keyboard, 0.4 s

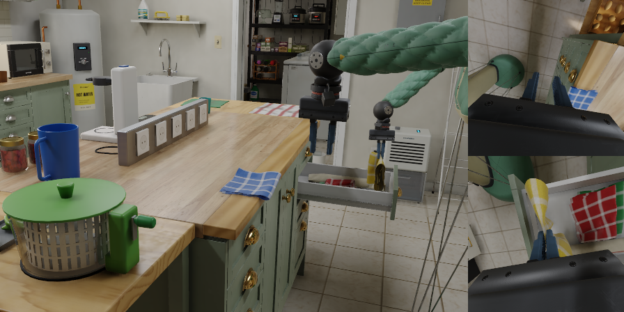R 681 580 2018, -3 97 -24, -96 4 26, 4. L 215 289 1064, 0 100 0, -94 0 34, 28. Base. Camera 1400, 1 28 96, 100 -2 0

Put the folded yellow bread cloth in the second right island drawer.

R> d8 f34 s3 x4
